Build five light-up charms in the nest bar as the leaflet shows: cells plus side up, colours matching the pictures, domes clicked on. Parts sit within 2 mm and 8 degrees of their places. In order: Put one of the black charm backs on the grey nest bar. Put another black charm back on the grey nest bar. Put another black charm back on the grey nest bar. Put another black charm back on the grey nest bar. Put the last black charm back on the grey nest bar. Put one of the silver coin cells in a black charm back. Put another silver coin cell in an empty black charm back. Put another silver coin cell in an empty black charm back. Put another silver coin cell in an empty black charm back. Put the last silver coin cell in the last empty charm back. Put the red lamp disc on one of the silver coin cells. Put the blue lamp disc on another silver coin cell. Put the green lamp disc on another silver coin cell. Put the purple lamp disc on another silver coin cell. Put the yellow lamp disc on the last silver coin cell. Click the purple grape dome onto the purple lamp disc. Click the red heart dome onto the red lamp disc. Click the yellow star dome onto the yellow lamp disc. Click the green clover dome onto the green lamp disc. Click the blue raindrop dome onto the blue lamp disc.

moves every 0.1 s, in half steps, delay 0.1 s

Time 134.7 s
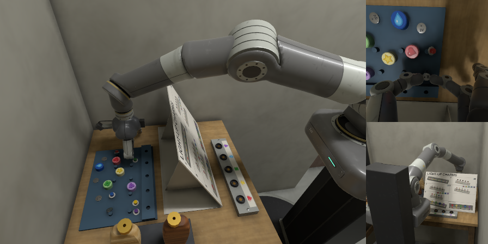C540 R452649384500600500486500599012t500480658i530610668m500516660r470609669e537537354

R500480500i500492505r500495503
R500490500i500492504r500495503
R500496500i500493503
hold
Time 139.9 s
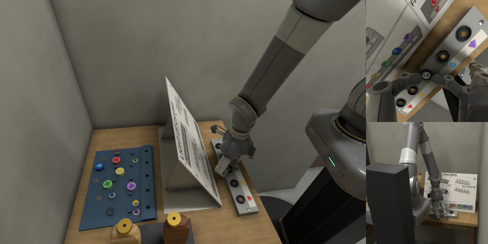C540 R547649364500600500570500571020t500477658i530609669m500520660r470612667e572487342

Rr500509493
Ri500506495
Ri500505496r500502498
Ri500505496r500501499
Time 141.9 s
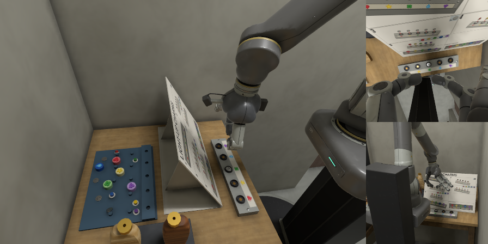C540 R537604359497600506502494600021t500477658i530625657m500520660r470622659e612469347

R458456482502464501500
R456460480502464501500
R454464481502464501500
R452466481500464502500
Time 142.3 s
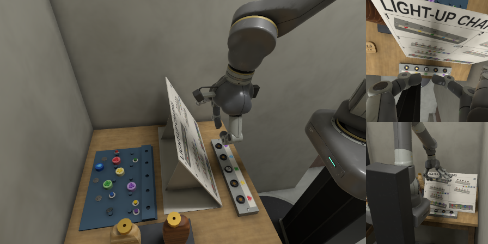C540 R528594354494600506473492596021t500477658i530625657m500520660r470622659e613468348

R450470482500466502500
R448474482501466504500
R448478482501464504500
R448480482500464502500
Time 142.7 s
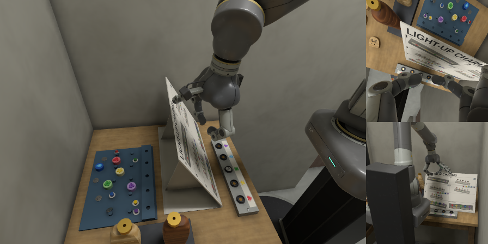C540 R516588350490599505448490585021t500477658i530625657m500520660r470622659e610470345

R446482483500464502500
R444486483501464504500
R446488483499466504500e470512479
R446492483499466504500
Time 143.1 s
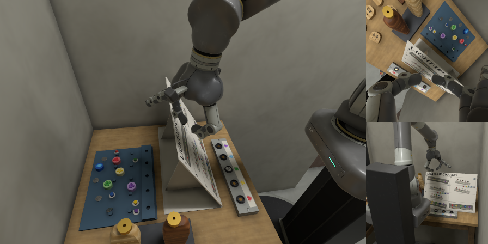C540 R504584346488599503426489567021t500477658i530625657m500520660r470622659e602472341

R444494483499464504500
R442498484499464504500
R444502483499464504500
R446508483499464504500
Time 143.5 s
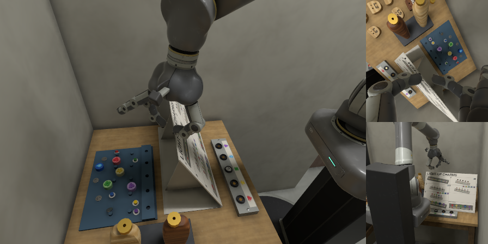C540 R491583343485599499411487544021t500477658i530625657m500520660r470622659e594476337

R446514481499466504500
R448520482499466504500
R450526482497464505500
R452532481497464505500
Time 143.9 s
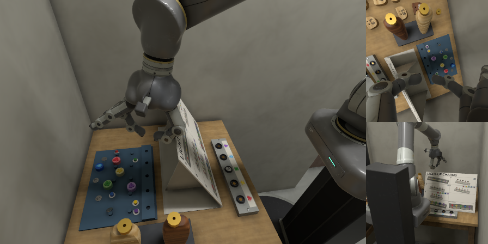C540 R478588337484598493402485514021t500477658i530625657m500520660r470622659e580482337

R456538482497466505500
R458542482497466505500
R461546483497464505500
R463548483497464503500
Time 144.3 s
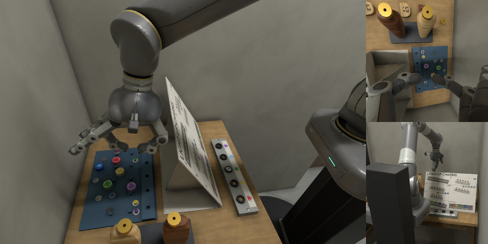C540 R469595334484598488402483490021t500477658i530625657m500520660r470622659e572488338

R465552484497464503500
R467554485497464505500
R469556485497466503500
R469558485497466503500
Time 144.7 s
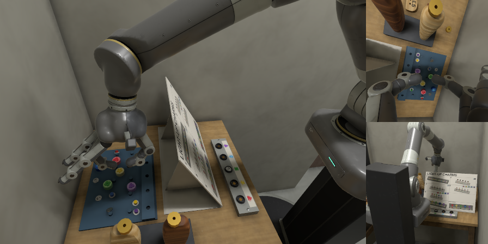C540 R461607330487598482409481463021t500477658i530625657m500520660r470622659e561497341

R468562487497464503500
R470564489497464503500
R470566489497466503500
R470568487494466501500
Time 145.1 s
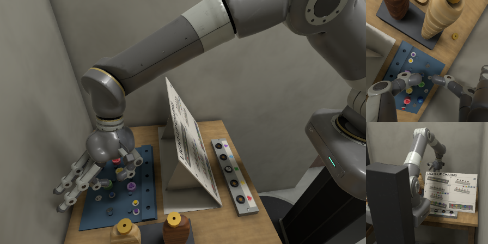C540 R455621327492597477423479439021t500477658i530625657m500520660r470622659e550509344

R470568489496466501500
R473564492497470503500
R478556493497474503500
R484544494498480500500
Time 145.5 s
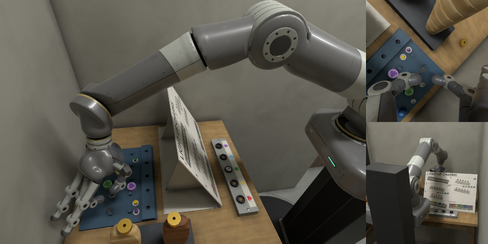C540 R448636324498596473441477423021t500477658i530625657m500520660r470622659e540527348

R489536499498488500500
R496530499
R498524500
R500514500500500502500
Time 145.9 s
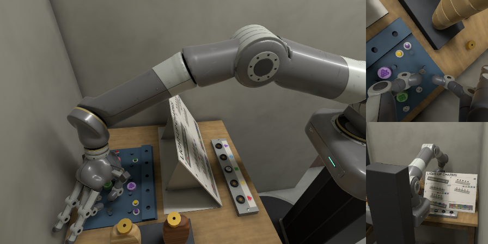C540 R446644324500596472448476418021t500477658i530625657m500520660r470622659e537537349

hold
hold
hold
R500506500
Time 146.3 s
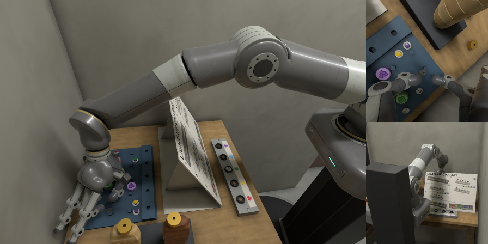C540 R447645324500596472448476418021t500477658i530625657m500520660r470622659e536538349

R500514500
R500520500500502500500e500510492
R500524500500504502500
R500524500
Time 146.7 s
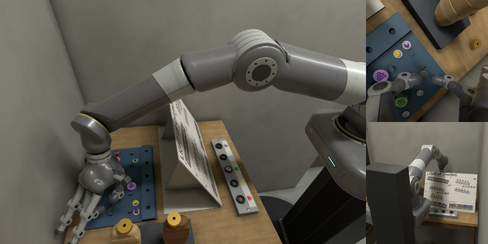C540 R446649324499596472447476419021t500477658i530625657m500520660r470622659e536539348

R499520502
R500516502
R500510500
R500504500
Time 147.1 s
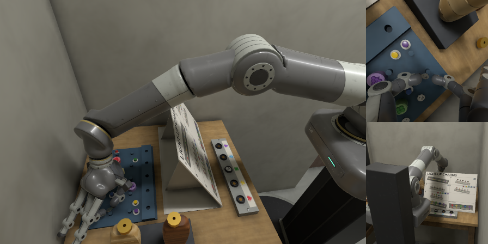C540 R446653324499596472447476419021t500477658i530625657m500520660r470622659e536542348

hold
Rt500504500m500496500r500503498
Rt500505500m500495500
Rt500505500
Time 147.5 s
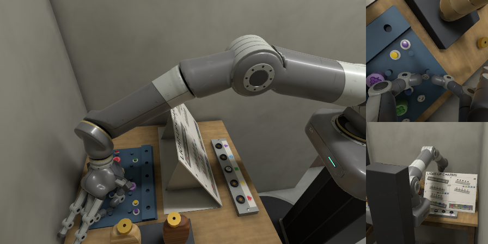C540 R446653324498596472447476419017t500478658i530625657m500519660r470623658e535542348

Rt500504500m500495500
Rt500499500m500499500
Rt500500499i500498501m500497498r500499501
Rt500502498i500494505m500494497r500493506
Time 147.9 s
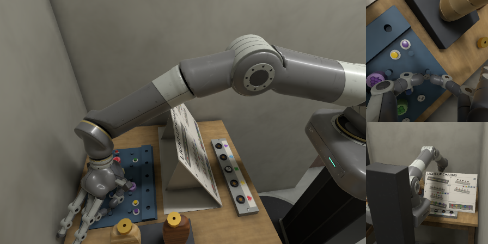C540 R446653324498596472447476419012t500481658i530624657m500516660r470624657e535542348

Ri500493506m500495497
Rt500504498i500492506m500494497r500492506
R500492502i500492506r500492506
R500484500i500492506r500492506
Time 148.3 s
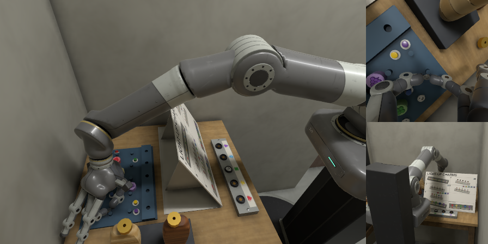C540 R446653324499596472447476419012t500480658i530615664m500516660r470616664e535542348

R500474500i500492505r500492505
R500468500i500492505r500492505
R500472500i500492505r500492505
R502480500i500492505r500492505
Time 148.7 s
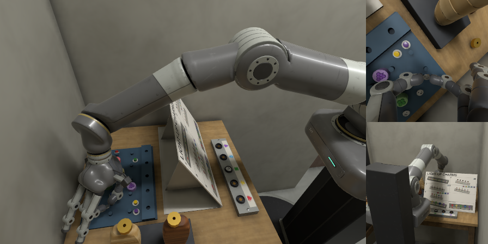C540 R446647324498596472447476419012t500480658i530606671m500515660r470606670e536539348

Ri500493504r500492504
R500496500
Rm500494498r500496502
Ri500498500r500497501
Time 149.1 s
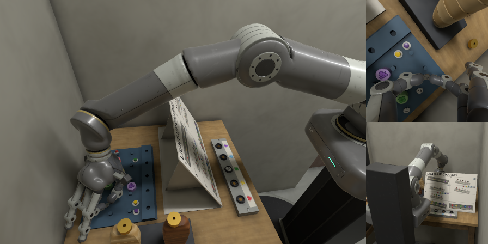C540 R446645324498596473447476419012t500480658i530598675m500515660r470597675e537537348

R500496500
R502486501500504500500i500498501
R509470502502508500500
R515450502502514501500
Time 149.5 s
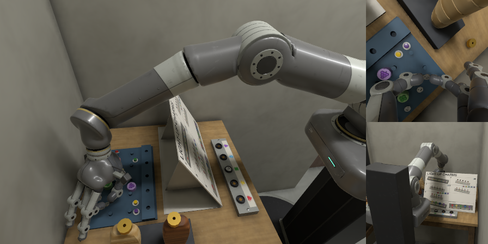C540 R447643324498596473445476420012t500480658i530596676m500515660r470595676e537535348

R523434500502520501500
R532420502504526501500
R538410503506530500500
R543404506506532500500
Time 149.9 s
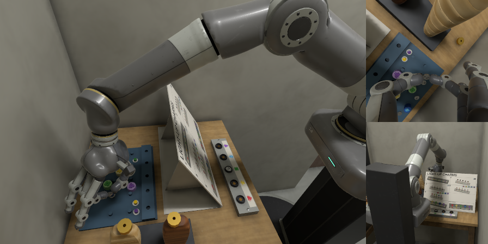C540 R452628325492597476432477430012t500480658i530596676m500515660r470595676e544519346

R547406505506534500500
R549410504506536499500
R550416504508536498500e570432468
R553422505508536498500e570440468
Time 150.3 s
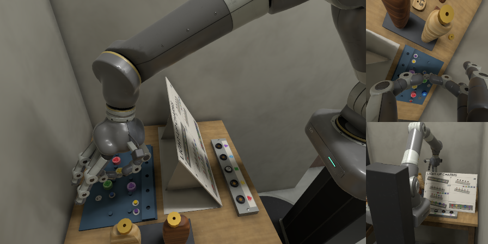C540 R463607326485597483416479450012t500480658i530596676m500515660r470595676e560498341

R557426504507534496500
R562430507507534496500
R564436507507536496500
R570444507507536496500
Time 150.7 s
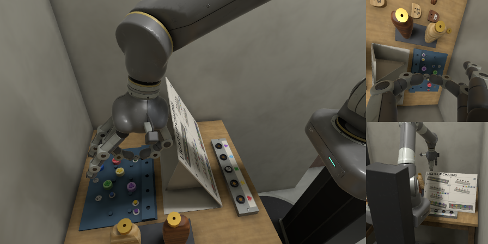C540 R476591328482598492405481475012t500480658i530595676m500515660r470595676e576485336

R572452509507534496500
R575460510507534494500
R579468511507536494500
R581480511507536494500
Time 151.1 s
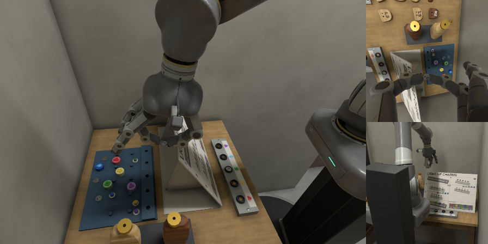C540 R492581330483599500401483501012t500480658i530596676m500515660r470595676e593476336

R583488510507534494500
R583498512507534494500
R583508512506536492500
R583516512504536493500
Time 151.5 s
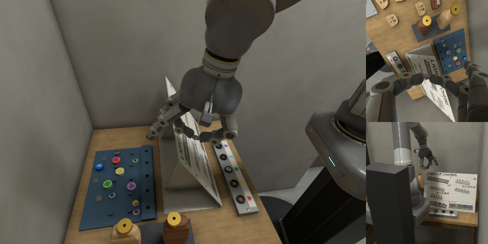C540 R511579332487599508405486527012t500480658i530595676m500515660r470595676e607470341

R582524513504536493500
R580534513504536493500
R575544510504536493500
R570552509504536493500
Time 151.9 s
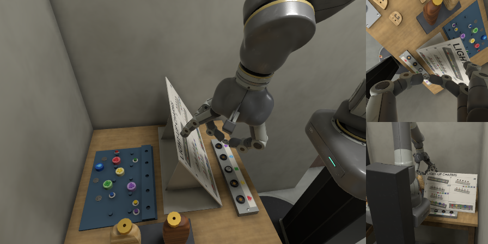C540 R530586335494599513416489553012t500480658i530595676m500515660r470595676e616468348

R566558508504534493500
R560566508502534493500
R555574507500536494500
R546582503500536494500
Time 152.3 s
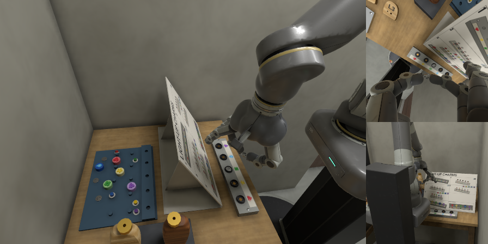C540 R544600336503599515433491574012t500480658i530595676m500515660r470595676e616468347

R539590500500534494500e454518439
R529596499500534494500
R517598496499534496500
R505590495497530497500
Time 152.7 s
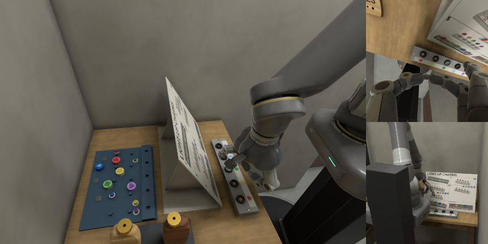C540 R552621336512598514455493589012t500480658i530595676m500515660r470595676e605473334

R497578497497524497500
R495560495498518499500
R495544495498512500500
R496532499
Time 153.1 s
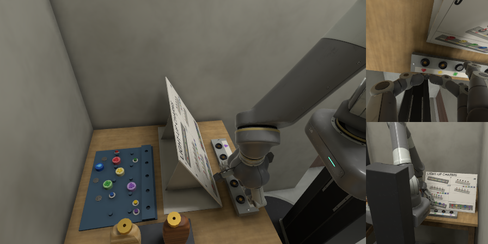C540 R552637335517598511471494596012t500480658i530595676m500515660r470595676e589482323

R498526500
R500514500
hold
hold
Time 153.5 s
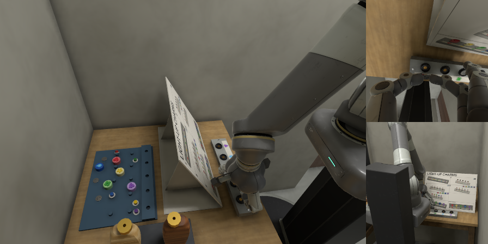C540 R551642335517598510472495596012t500480658i530595676m500515660r470595676e584486321

hold
hold
R500510498
R500520498
R500524500
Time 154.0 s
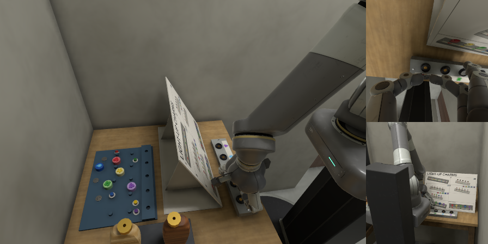C540 R552642335517598510472495596012t500480658i530595676m500515660r470595676e583486321

R500524500
R500520500
R500514500t500503499m500495497
R500506500t500501499m500498499
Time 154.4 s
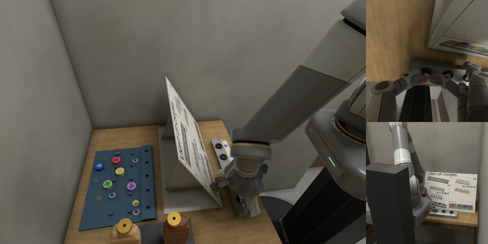C540 R551648334517598510472495596012t500480658i530595676m500515660r470595676e579489319

R500502500t500499500m500501500
Rt500498500m500503500
Rt500496500m500504500
Rt500497500i500512493m500505500r500512494
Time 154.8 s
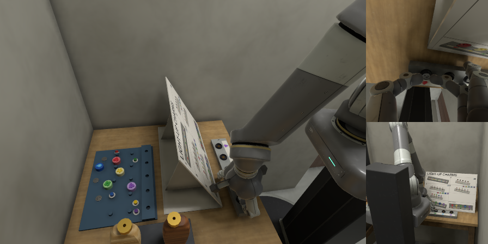C540 R551648334517598510472495596013t500479658i530595676m500516660r470595676e578490319

Ri500517490r500517491
Ri500519489r500517490
Ri500517488r500516489
Ri500512491r500513490
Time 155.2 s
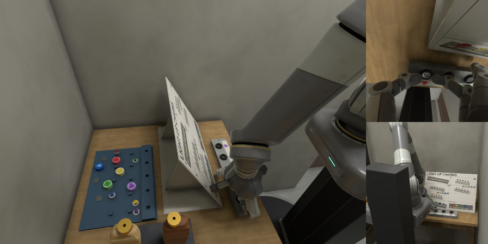C540 R551648334517598510472495596021t500477658i530612667m500521660r470610668e578490319

Ri500507494r500509493
Ri500504496r500505496
Rr500503498
R502498500i500504496
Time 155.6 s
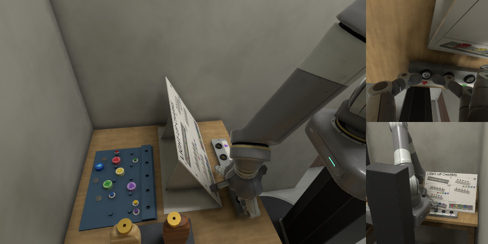C540 R551648334517598510472495596021t500476658i530622660m500521660r470623658e578490319

R502488500i500505496
R502476501500498500500
R506464507500490500500t500501500r500501499
R509456512500484500500i500501499
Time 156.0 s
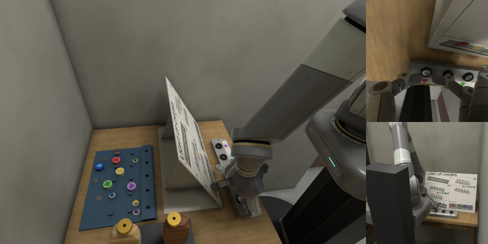C540 R552646334517598510472495596021t500476658i530624658m500521660r470623658e581488320

R512442516500476500500
R513430519502470500500r500502498
R509422518502466500500
R504420517502464500500
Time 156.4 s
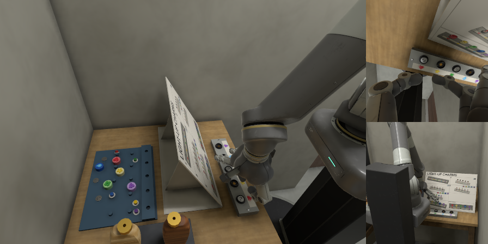C540 R554633338514598513455495589021t500477658i530625657m500521660r470623659e593479326

R496422517502464500500
R490422517502464500500r500503497
R483424515502462500500
R478428512502462500500
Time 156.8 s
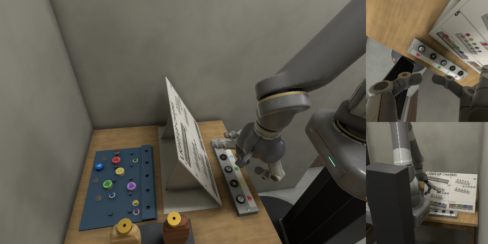C540 R554615342509598516432494573021t500477658i530625657m500521660r470623659e609470340

R471432509502462500500
R467436506501464498500
R460440504502464500500
R453444503502462500500
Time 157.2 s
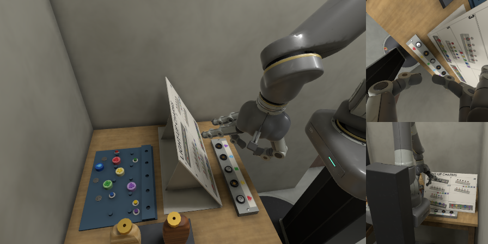C540 R548600344503598518414494551021t500477658i530625657m500521660r470622659e618468351

R450450504500464500500
R447456501500464500500
R444462500500464500500
R442468498500464500500
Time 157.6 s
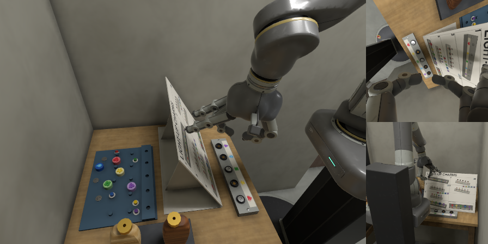C540 R537588345498598518403493524021t500477658i530625657m500521660r470622659e619467352

R438474499500464502500
R435478498500464502500
R435484496500464502500
R435490496498464500500
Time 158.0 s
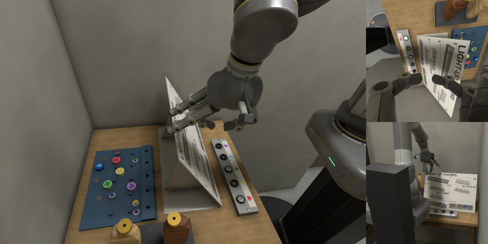C540 R523582345493598517400493495021t500477658i530625657m500521660r470622659e614468348

R435494496498462500500
R435498496499464502500
R435502494499464502500
R435506494499462502500e459518475
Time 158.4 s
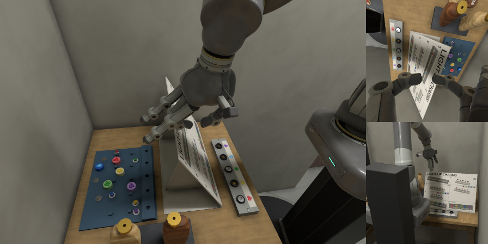C540 R506580343488598513407493464021t500477658i530625657m500521660r470622659e603472341

R435512496499464502500e455518478
R436514493499464502500e453520485
R436518493499464502500
R439522495499464502500
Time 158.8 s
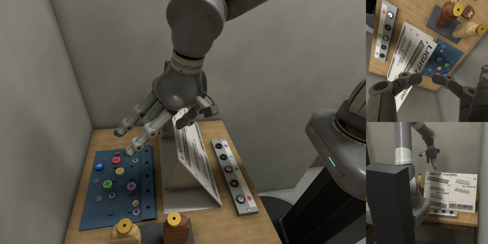C540 R493583342485598509419493442021t500477658i530625657m500521660r470622659e594475338

R439524495499464502500
R441528494498464500500
R441532494498462500500
R442536492499462502500
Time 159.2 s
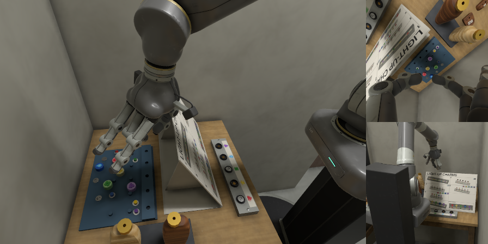C540 R479588341483599504439493421021t500477658i530625657m500521660r470622659e582482337

R443538494499464502500
R445540493498464500500
R445544493498464500500
R447548493497464503500
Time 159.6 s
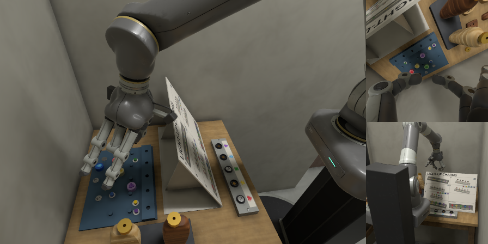C540 R466597339484599498464492407021t500477658i530625657m500521660r470622659e569490340

R449550492497464503500
R451552494498464500500
R451558494498464500500
R453562493499464502500
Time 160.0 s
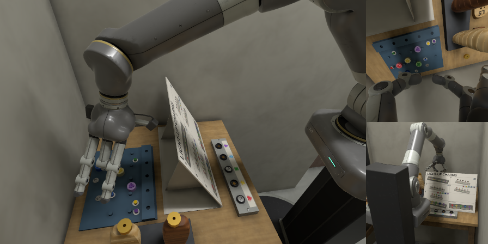C540 R455608338485599492492491401021t500477658i530625657m500521660r470622659e556502344

R455564495499464502500
R455566495498464500500
R457572492498464500500
R459574494500464502500
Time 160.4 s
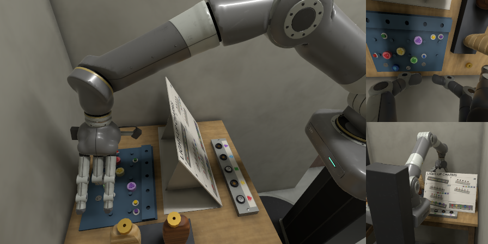C540 R444622336489599487520490403021t500477658i530625657m500521660r470622659e544519348

R466572494500468502500
R474564494498472500500
R481554497498480500500
R487542499499486502500
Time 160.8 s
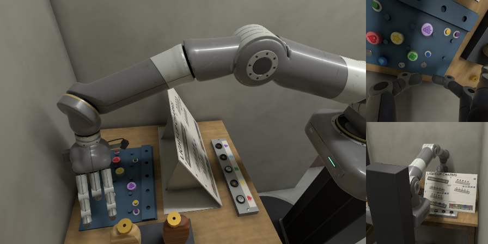C540 R437638335493599485544490411021t500477658i530625657m500521660r470622659e536540350

R496532499
R498526499
R498514500
R500506500500500500500
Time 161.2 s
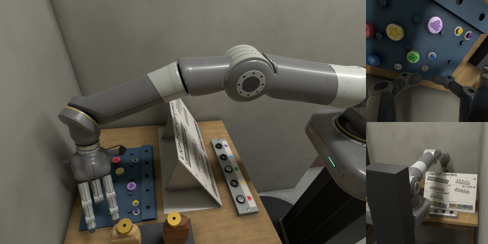C540 R435646334493598484550489414021t500477658i530625657m500521660r470622659e534549351

hold
hold
R500506500
R500512500500498500500
